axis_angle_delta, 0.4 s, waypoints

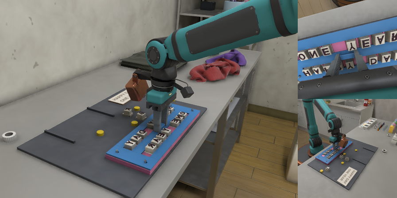R 549 -46 40, 0 0 -100, -23 97 0, 37. Camera 117 527 437, 59 -70 -40, -75 -66 4

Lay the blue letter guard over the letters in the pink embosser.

position: 0.0 0.0 0.6; gripper: 4.9
